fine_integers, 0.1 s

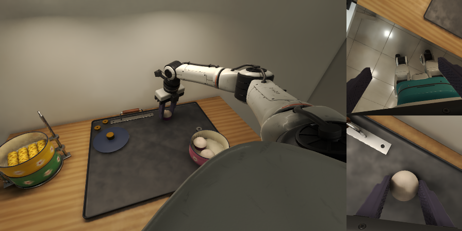R 545 -564 31, 23 -6 -97, -25 -97 0, 53. L 333 69 469, 0 0 -100, 0 -100 0, 128. Base. Head -53 39. Camera 122 -68 552, 47 -62 -63, -79 -61 0
54479,-56396,3110,30645,-3962,3644,5292,33283,6851,46935,31415,0,0,12800,0,0,0,-9177,6843

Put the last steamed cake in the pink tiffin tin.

54278,-56300,3810,30672,-3830,3647,5264,33283,6851,46934,31415,0,0,12800,0,0,1,-9170,6842
